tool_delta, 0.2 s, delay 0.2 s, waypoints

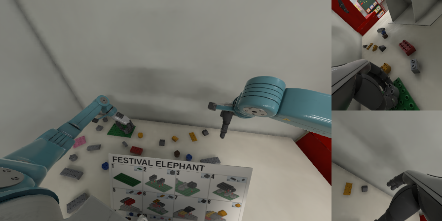R 229 327 300, 0 100 0, 40 0 92, 96, tips 15 -12 123, 21 106 124, 4 106 125. L -251 553 455, 0 100 0, -99 0 12, 24, tips 15 -28 124, 24 -67 125, 6 -67 125. Base. Camera 586, 0 65 76, 100 0 0

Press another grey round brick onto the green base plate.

R500501500 L499500505500500500485t502473491i498514496m500514495 B500500500
